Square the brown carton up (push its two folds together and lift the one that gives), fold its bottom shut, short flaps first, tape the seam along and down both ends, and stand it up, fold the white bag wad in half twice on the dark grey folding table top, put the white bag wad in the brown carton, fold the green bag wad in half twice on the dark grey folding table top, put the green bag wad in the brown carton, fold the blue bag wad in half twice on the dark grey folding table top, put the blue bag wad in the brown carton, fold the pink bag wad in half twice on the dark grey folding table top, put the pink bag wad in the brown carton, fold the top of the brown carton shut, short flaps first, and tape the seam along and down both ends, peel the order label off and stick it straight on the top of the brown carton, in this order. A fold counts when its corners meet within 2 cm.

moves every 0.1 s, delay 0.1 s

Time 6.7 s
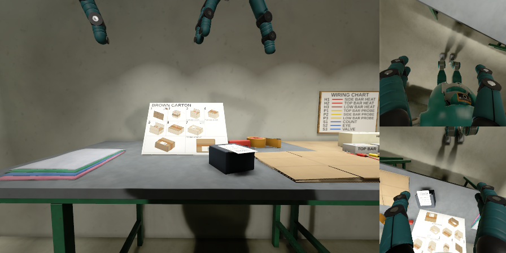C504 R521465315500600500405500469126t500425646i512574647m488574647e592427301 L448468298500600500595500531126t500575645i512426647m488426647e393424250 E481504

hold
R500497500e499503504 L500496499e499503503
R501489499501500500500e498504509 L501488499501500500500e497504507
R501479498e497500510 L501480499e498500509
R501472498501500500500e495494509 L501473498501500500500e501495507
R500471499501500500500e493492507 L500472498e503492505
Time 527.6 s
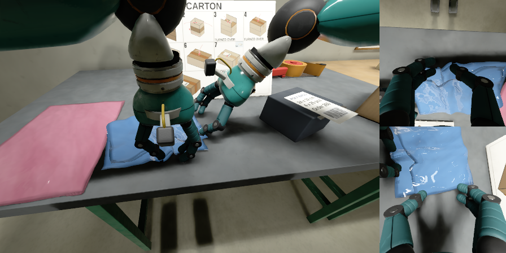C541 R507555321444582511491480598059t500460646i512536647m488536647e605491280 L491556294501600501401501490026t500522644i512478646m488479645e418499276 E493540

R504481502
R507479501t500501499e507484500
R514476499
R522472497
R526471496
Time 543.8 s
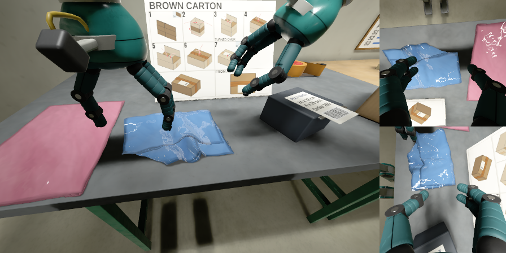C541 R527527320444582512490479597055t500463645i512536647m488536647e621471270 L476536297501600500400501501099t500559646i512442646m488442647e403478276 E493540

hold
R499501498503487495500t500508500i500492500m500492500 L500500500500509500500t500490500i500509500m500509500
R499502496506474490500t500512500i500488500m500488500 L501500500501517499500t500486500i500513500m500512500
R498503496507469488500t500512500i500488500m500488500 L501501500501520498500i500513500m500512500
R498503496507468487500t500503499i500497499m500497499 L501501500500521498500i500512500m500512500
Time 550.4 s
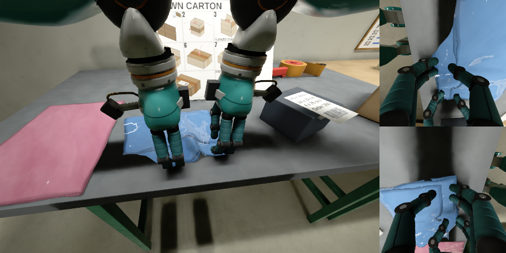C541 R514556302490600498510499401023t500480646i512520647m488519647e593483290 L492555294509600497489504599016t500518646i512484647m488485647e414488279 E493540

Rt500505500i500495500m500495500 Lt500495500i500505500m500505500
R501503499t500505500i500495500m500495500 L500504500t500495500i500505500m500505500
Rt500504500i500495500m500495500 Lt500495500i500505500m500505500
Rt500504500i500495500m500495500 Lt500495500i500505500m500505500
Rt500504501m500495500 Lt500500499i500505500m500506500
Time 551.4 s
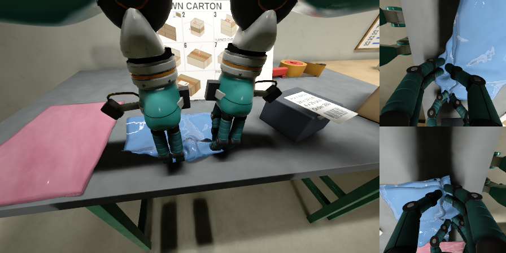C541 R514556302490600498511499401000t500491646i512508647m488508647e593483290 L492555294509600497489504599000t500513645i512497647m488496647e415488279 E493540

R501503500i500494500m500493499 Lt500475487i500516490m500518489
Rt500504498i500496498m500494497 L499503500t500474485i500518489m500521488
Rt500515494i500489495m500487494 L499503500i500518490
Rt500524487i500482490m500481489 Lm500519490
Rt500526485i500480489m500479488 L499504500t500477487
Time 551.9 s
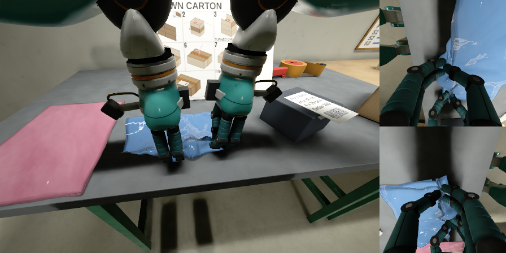C541 R514556302491600498511499401000t500490645i512504647m488504647e593483290 L492555294509600497489504599000t500509644i512499645m488499645e415488279 E493540

hold
R500504499t500524486
hold
hold
L500504499
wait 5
R501498500 L499498500
R501493500 L498493501
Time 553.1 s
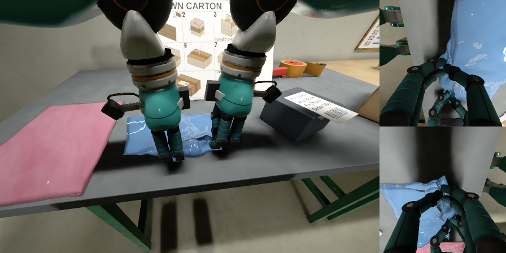C541 R514556302491600498510499401000t500492644i512503646m488503647e593483290 L492555294509600497489504599000t500509644i512499645m488499645e415488279 E493540

R500488500 L498489503
R500486500 L498486503
R500482501 L498482504
R500477503 L497477506t500482489
R500474504 L497474508
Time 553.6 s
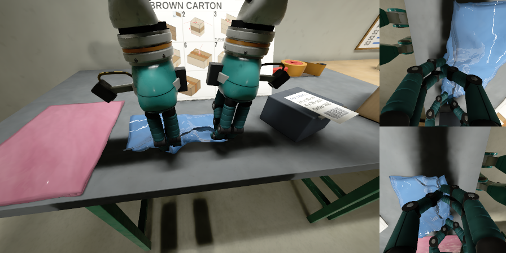C541 R514548302491600498510498401000t500492644i512503646m488503646e593479291 L491547296509600497489504599000t500504642i512498646m488506643e413485279 E493540

R500475503 L497475508
R500475503 L497475508
R501477503 L496477508
R501486502 L498486505
L499496501
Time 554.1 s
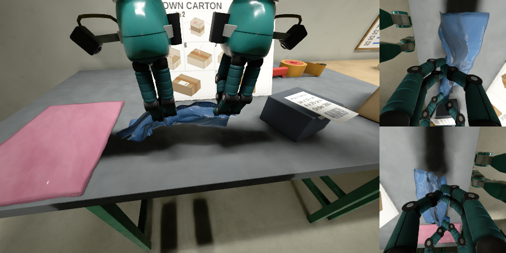C541 R515535304491600497510498401000t500492644i512503646m488503647e594472291 L489534300509600497489504599000t500504642i512498646m488506643e412477281 E493540

hold
hold
R500500500
hold
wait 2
R500491503 L500490503
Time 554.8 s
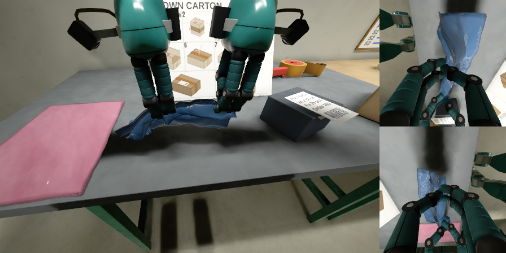C541 R515534304491600497510498401000t500492644i512503646m488503646e594471291 L489534300509600497489504599000t500504642i512498646m488506643e412476281 E493540

R499480506 L499480506
R499475507 L499475508m500510494
R499476507 L499477507i500518489
R499477507 L500476507
R499476507 L499476507
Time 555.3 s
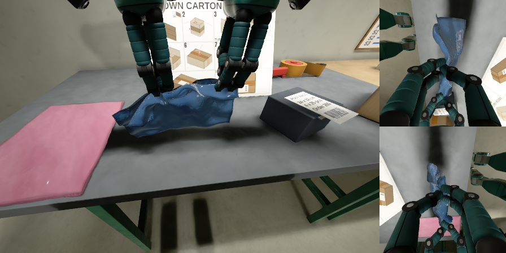C541 R514524307491600497510498401000t500492644i512503646m488503646e594466292 L489523304509600497489504599000t500502642i512498646m488506643e413471281 E493540

R499476506 L499477507
R499476506e497485501 L499477507
R499477507e497485501 L499476507
R499478507 L499477506
R499486504 L500486504
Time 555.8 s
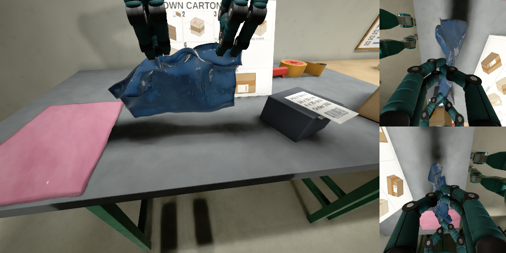C541 R514511311491600497510498401000t500492644i512503646m488503646e592459293 L488509307509600497489504599000t500502641i512498646m488506643e414464282 E493540

hold
R500500500
hold
hold
hold
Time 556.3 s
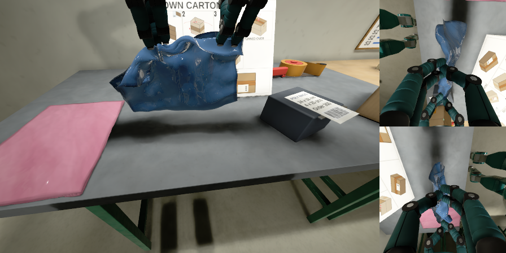C541 R514508312491600497510498401000t500492644i512503646m488503646e591457293 L488507308509600497489504599000t500502641i512498646m488506643e415462283 E493540

hold
L501500500
hold
hold
hold
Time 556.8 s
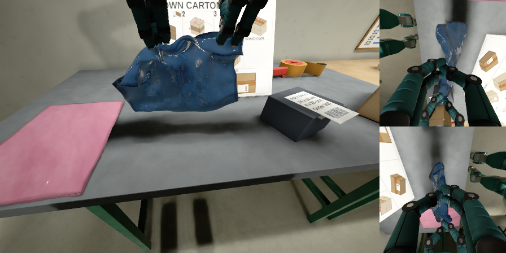C541 R514508312491600497510498401000t500492644i512503646m488503646e591457293 L489507308509600497489504599000t500502641i512498646m488506643e415462283 E493540

R502500500t500519489i500485492m500484491
R503500501t500503496i500502497m500501497
Rt500484501i500520501m500519500
Rt500477502i500522501m500522501
Rt500476502i500525501m500525501
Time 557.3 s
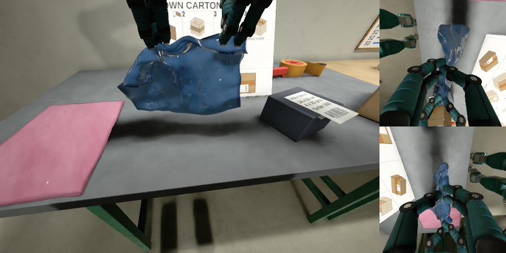C541 R515508312491600497510498401010t500485644i512513646m488512646e592457292 L489507308509600497489504599000t500502641i512498646m488506643e415462283 E493540

Rt500487501i500514500m500515500 Lt500484490
Rt500496500i500507500m500507500
Lt500485491i500509495m500512493
hold
hold
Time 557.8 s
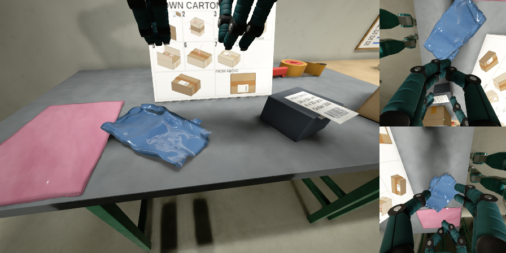C541 R515508312491600497510498401045t500468645i512530646m488531647e592457292 L489507308509600497489504599000t500501641i512507641m488505643e415462283 E493540

Li500508495m500510493
hold
Li500507496m500510494
Lt500491495i500502498m500505497
Lt500497498i500498501m500501500
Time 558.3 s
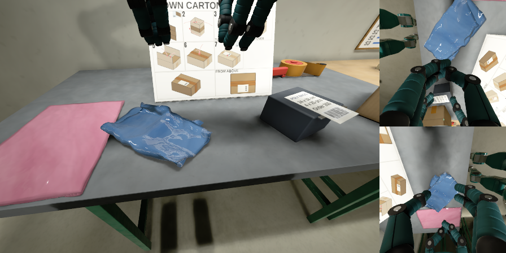C541 R515508312491600497510498401045t500468645i512530646m488531647e592457292 L489507308509600497489504599000t500500641i512507642m488504643e415462283 E493540

Lt500504501i500493503m500496502
Lt500507502i500491504m500494503
Lt500507502m500494503
Li500491504
Lt500507502m500494503
hold
Lt500507502i500490504m500493503
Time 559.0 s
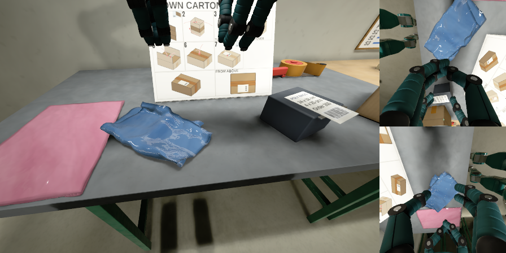C541 R515508312491600497510498401045t500468645i512530646m488531647e592457292 L489507308509600497489504599000t500503641i512505642m488501644e415462283 E493540

L498503502500501500500t500508502i500489504m500492503
L489512514501505500500t500517504i500479506m500482505e495504497
L481522526501510499500t500529504i500463507m500471505e492509496
L477526530501512499500t500535504i500456506m500460503
R500502500 L477527530501512500500t500529501i500471502m500472500
L477526530502512500500t500515500i500483499
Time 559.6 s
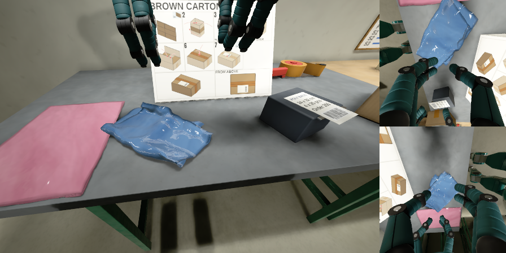C541 R515509312491600497510498401045t500468645i512530646m488531647e592457292 L482515317510599497501503600034t500527645i512476649m488476649e413466281 E493540

L479525529502511499500t500506500m500494498
L483523523502509499500i500497499m500499499
L488520516502506500500t500499500
L492516510501503500500i500501499
L495512506t500499501m500501500
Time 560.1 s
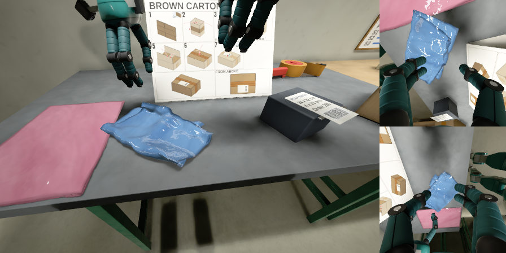C541 R515509312491600497510498401045t500468645i512530646m488531647e592457292 L472528331510599498519500598064t500541644i512460648m488460647e412472281 E493540

L496510504t500499501
L496511504
L497511504t500499500i500501500m500501499
L498511503t500499500
L497511503m500501499
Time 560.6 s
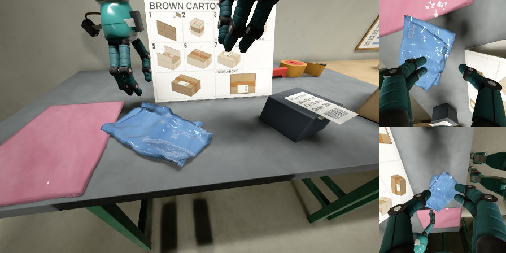C541 R515509312491600497510498401045t500468645i512530646m488531647e592457292 L470534334511599498520500598062t500540645i512461647m488461647e413475281 E493540

L497512503
L497512503
L497510503
L499506502
hold
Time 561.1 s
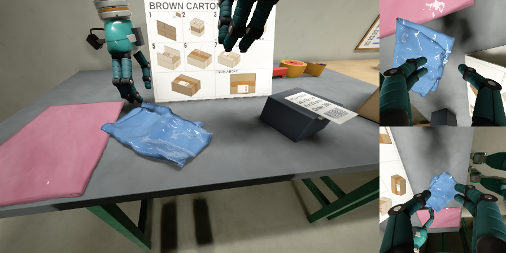C541 R515509312491600497510498401045t500468645i512530646m488531647e592457292 L469540335511599498520500598060t500539645i512462647m488462646e413479280 E493540

L500500500
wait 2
Lt500499500m500501500
L500505500t500495500i500505499m500505500
L501511500
L501514500t500495500i500505500m500505500
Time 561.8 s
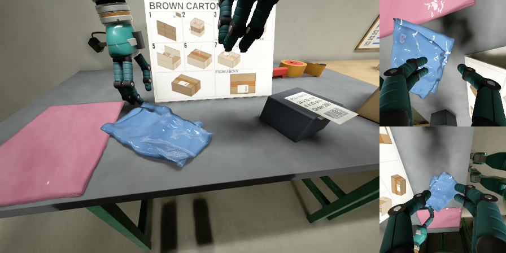C541 R515509312491600497510498401045t500468645i512530646m488531647e592457292 L469542336511599498520500598056t500537645i512464646m488464646e414479280 E493540

L501513500t500496500i500503500
L501513500t500489498i500508499m500508499
L501513500t500497500i500502500m500502500
L500513500t500502500i500499500m500499500
L500513500t500505501i500497501e503502501
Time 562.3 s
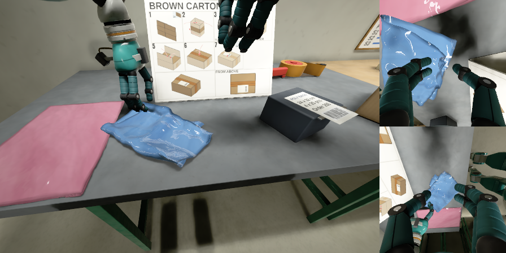C541 R515509312491600497510498401045t500468645i512530646m488531647e592457292 L469550336511599498520500598041t500529645i512470646m488471646e415483280 E493540

L501508500e502500501
hold
L500500500
Lt500496500i500504500m500504501
Lt500495500i500505500
Lt500495500i500505500m500505500
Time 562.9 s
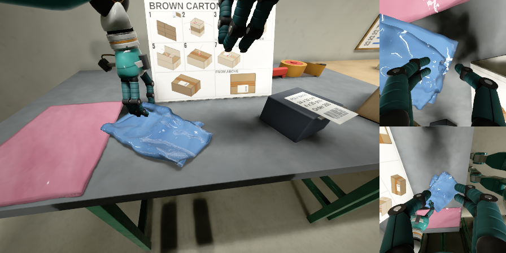C541 R515509312491600497510498401045t500468645i512530646m488531647e592457292 L469552336511599498520500598046t500532645i512468647m488469646e416484280 E493540

Lt500495500i500505500m500505500
Lt500495500i500505500m500506500
Lt500495500i500505500m500505500
Lt500495500i500505500m500505500
Lt500495500i500505500m500505500
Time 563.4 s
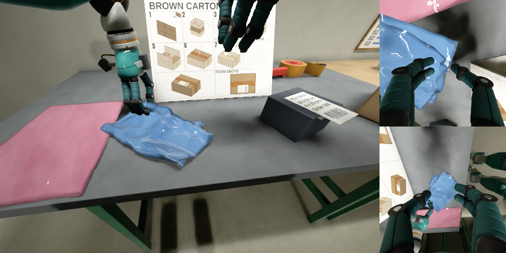C541 R515509312491600497510498401045t500468645i512530646m488531647e592457292 L469552336511599498520500598030t500524645i512476647m488477647e416484280 E493540

Lt500495500i500505500m500505500
Lt500495500i500505500m500505500
Lt500495500i500505500m500505500
Lt500495500i500505500m500505500
Lt500495500i500505500m500506500
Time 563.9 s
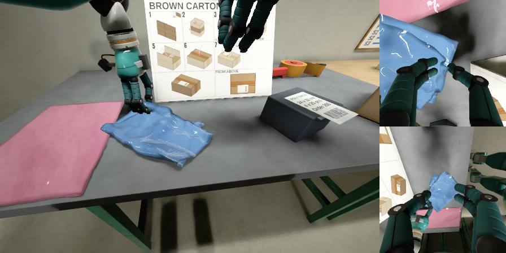C541 R515509312491600497510498401045t500468645i512530646m488531647e592457292 L469552336511599498520500598016t500516645i512483647m488484647e416484280 E493540

Lt500495500i500506500m500506500
Lt500495500i500506500m500506500
Lt500495500i500506500m500506500
Lt500495500i500506500m500506500
Lt500495500i500506500m500506500
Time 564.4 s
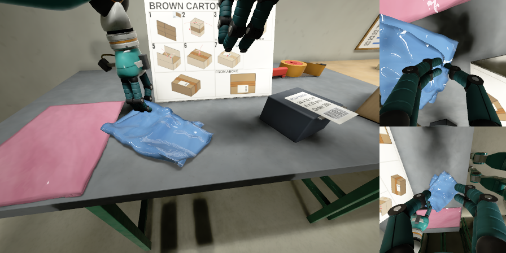C541 R515509312491600497510498401045t500468645i512530646m488531647e592457292 L469552336511599498520500598001t500509645i512491647m488492647e416484280 E493540

Lt500495500i500506500m500507500
Lt500497499i500505499m500504499
Lt500487494i500511495m500512495
Lt500477487i500519490m500519490
Lt500470482i500524487m500524486
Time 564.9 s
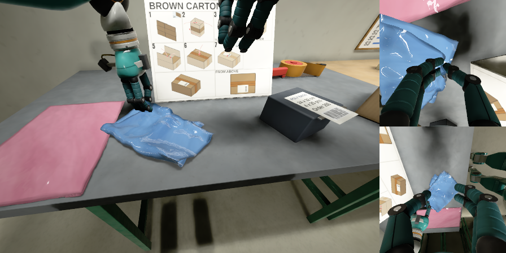C541 R515509312491600497510498401045t500468645i512530646m488531647e592457292 L469552336511599498520500598000t500507647i512495648m488495648e416484280 E493540

hold
Lt500474483
hold
hold
Lt500475484
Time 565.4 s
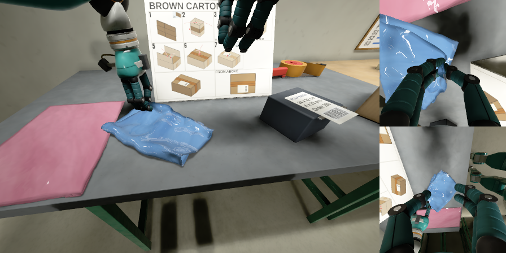C541 R515509312491600497510498401045t500468645i512530646m488531647e592457292 L469552336511599498520500598000t500504645i512497647m488496647e416484280 E493540

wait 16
R506502503499500507500t500495500i500505500m500505500 L500490498500499501500
R513503507499500514500 L500479496500497501500
R517504508499500517500 L500474496500496500500
R516504508498500518500 L500475495500496500500
R516505508498499518500 L499475496500496500500
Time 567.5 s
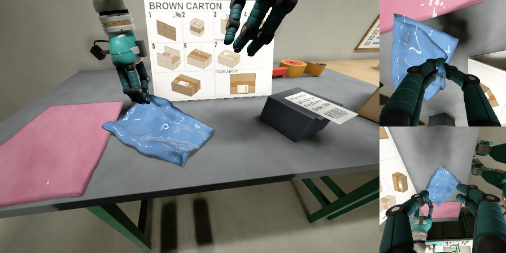C541 R519510315471596496511499401054t500464645i512535646m488535647e602461287 L469544334510599499516499599000t500504645i512497647m488496647e413480280 E493540

R516505508499500517500 L499475496499497500500
R515505508499500517500 L499475495499497500500
R514504508499500516500 L500472495500496500500
R509502505499500510500 L499469494500496500500
R503501502 L498466493500496500500
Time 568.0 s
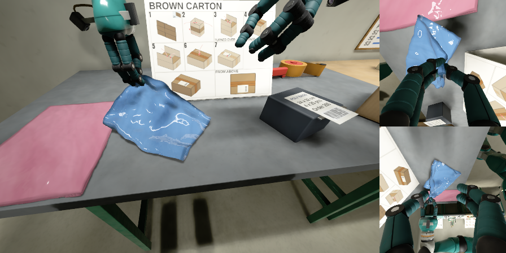C541 R527512319444582494511500401054t500463645i512535646m488535647e617469275 L469529331510599500509500600000t500504645i512497647m488496647e410474280 E493540

L497465492500496500500e492480498
L497465492499496500500e493479498
L498464492499496500500
L498464492500496500500
L498464493500496499500
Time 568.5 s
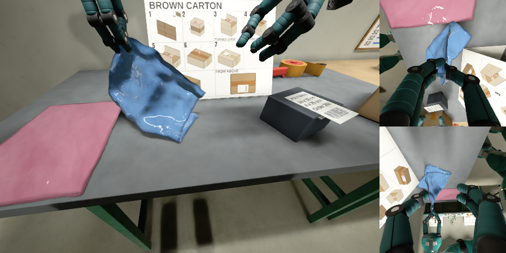C541 R527512319443582494511500401054t500463645i512535646m488535647e618470274 L467510327510599500502500600000t500503645i512497647m488497647e406464279 E493540

R500500500 L497465493499496500500
L497464492499496500500
L498464492500497500500
L498464492500497500500
L497464492500496500500m500522488e500479496
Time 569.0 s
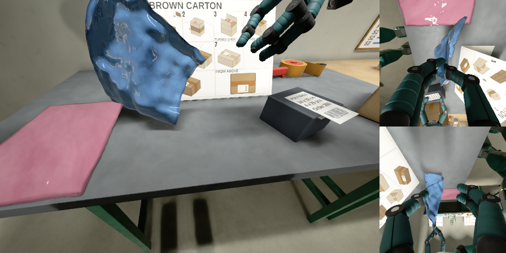C541 R527512319443582494511500401054t500463645i512535646m488535647e618470274 L466490323511599501495499600000t500503644i512497647m488497647e404454277 E493540

L497465493500496500500e500475495
L498467493499496500500e500471493
L499481495e500481495
L499492499
hold
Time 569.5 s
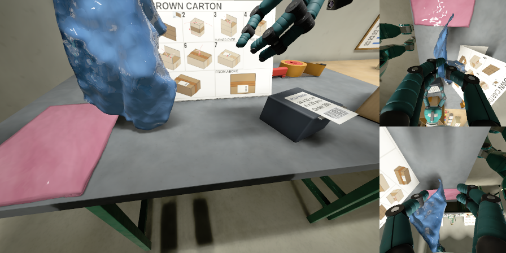C541 R527512319443582494511500401055t500463645i512535646m488535647e618470274 L465476319511599501489500599000t500503644i512497647m488497647e404442274 E493540

hold
hold
hold
hold
hold
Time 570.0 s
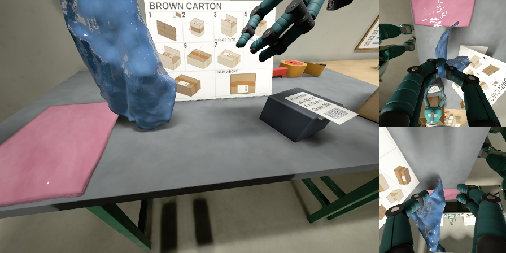C541 R527512319443582494511500401055t500463645i512535646m488535647e618470274 L464476319511599501489500599000t500503644i512497647m488497647e404442274 E493540

hold
hold
hold
hold
hold
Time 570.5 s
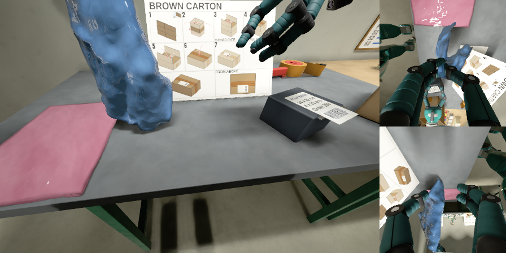C541 R527512319443582494511500401054t500463645i512535646m488535647e618470274 L464476319511599501489500599000t500503644i512497647m488497647e404442274 E493540

hold
hold
hold
hold
hold
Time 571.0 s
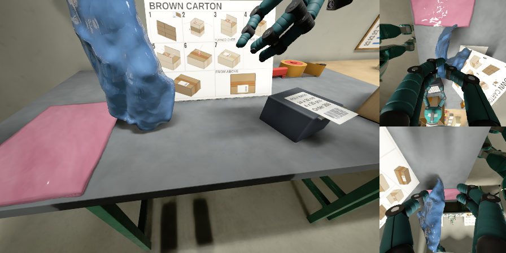C541 R527512319443582494511500401054t500463645i512535646m488535647e618470274 L464476319511599501489500599000t500503644i512497647m488497647e404442274 E493540

hold
hold
hold
hold
hold
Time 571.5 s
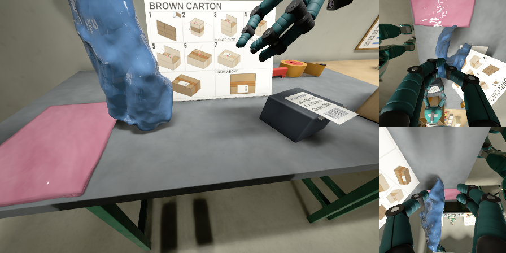C541 R527512319443582494511500401054t500463645i512535646m488535647e618470274 L464476319511599501489500599000t500503644i512497647m488497647e404442274 E493540

hold
hold
hold
hold
hold
hold
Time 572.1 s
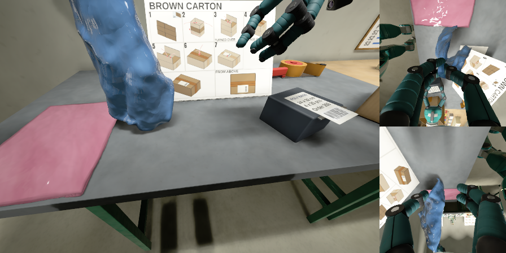C541 R527512319443582494511500401054t500463645i512535646m488535647e618470274 L464476319511599501489500599000t500503644i512497647m488497647e404442274 E493540

hold
hold
hold
hold
hold
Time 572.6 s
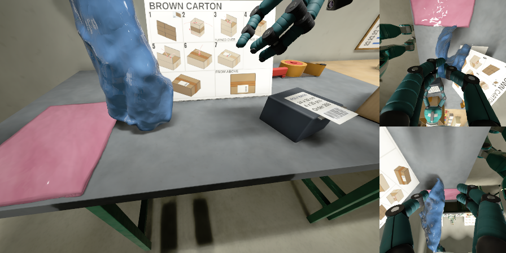C541 R527512319443582494511500401054t500463645i512535646m488535647e618470274 L464476319511599501489500599000t500503644i512497647m488497647e404442274 E493540

hold
hold
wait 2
R511495495500500499500t500501500m500499500 L505494502506505501500
R523490491500500498500t500506499i500496499m500495499 L509488505512510502500
R529488488501500497500t500502500i500498500m500498500 L511484505514512503500
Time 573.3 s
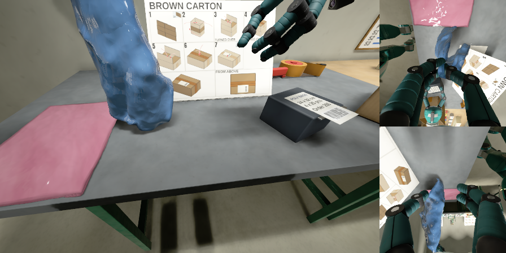C541 R529511318443582493511500401054t500464645i512535646m488535647e619469273 L465475320510599504492497600000t500503644i512497647m488497647e404442274 E493540

R528489488500500497500t500507499i500494499m500495499e516482481 L511486506513513503500
R526488489500500497500t500499500i500500501m500501500 L511486507513513502500
R526488489500500497500m500501500 L510487507513513502500
R527488489500500497500t500497501 L510488507514512502500
R526489490500499497500 L512489507513512502500
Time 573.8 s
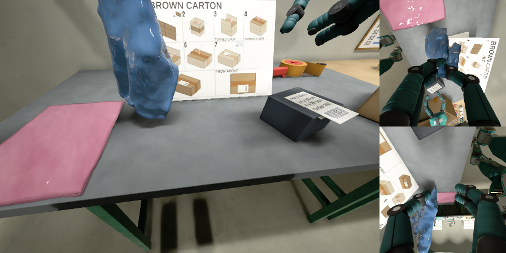C541 R544505312448585495510500401048t500467645i512532647m488532646e628460262 L471467324510596526516472595000t500502644i512498647m488496647e405438274 E493540

R516494494 L513491507512512503500
R505498498 L513492508510512504500
L513494509507511504500
L514496510505510504500m500523487
L515498510504510505500t500477486
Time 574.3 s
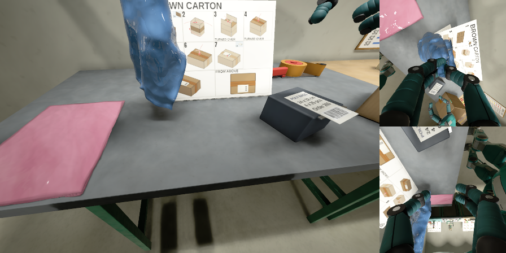C541 R551502309450586494511500401050t500466646i512533647m488533646e630456257 L478462328512590543538456581000t500502644i512498647m488496648e407437275 E493540

L516498509503510506500
L517499509503509506500
L517500510504509505500
L517500511504510505500
L517500510503510505500
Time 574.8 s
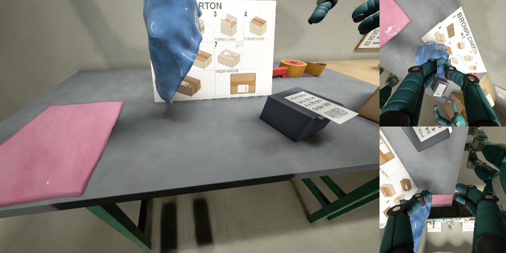C541 R551502309450586494511500401050t500466646i512533647m488533646e630456257 L486462333511588546554456571000t500502644i512498647m488495648e416436278 E493540

L516500510503510505500
L516500510504510505500
L517500510504509506500e517496503
L516500509504508505500e516495502
L510500505502506503500
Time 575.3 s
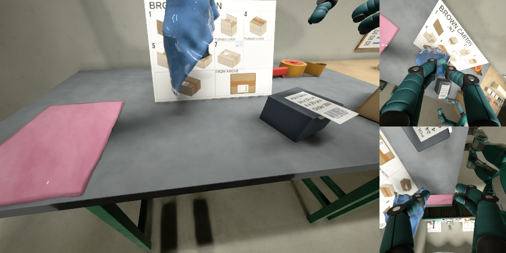C541 R551502309450586494511500401050t500466646i512533647m488533646e630456257 L495461339512586550570457557000t500501644i512498647m488495648e425435280 E493540

hold
hold
hold
L500499500
hold
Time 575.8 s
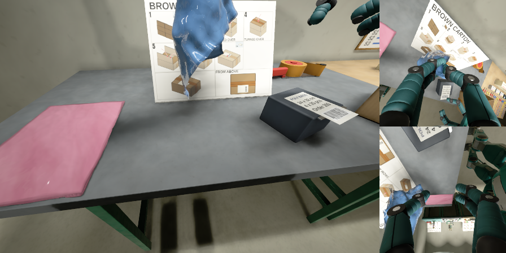C541 R551502309450586494511500401050t500466646i512533647m488533646e630456257 L499462340512585551576459551000t500501644i512498647m488494648e427435280 E493540

hold
hold
hold
hold
hold
